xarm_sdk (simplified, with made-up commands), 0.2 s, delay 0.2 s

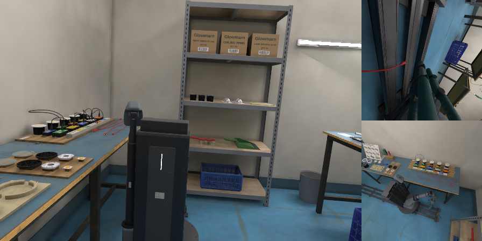R 481 64 130, -12 -78 -62, 81 -44 39, 24. Base. Camera -1319 -147 1124, 99 6 -16, 7 -100 6
arm.set_servo_cartesian([481.1, 63.7, 130.4, 147.4, 42.9, 38.0])
arm.set_gripper_position(159)
base.move(0.0, 0.0, 0.0)

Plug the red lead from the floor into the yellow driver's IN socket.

arm.set_servo_cartesian([470.0, 69.1, 104.8, 147.4, 42.9, 38.1])
